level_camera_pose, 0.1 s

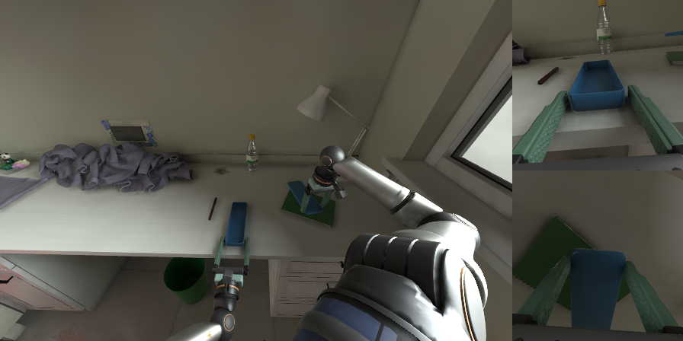R 214 486 443, -3 100 5, -98 -2 -22, 70. L -76 560 352, 4 0 100, 100 0 -4, 80. Camera 569, 0 58 82, 100 0 0
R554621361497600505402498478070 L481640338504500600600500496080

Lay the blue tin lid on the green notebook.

R562625362498600506402499478060 L481637338504500600600500496080
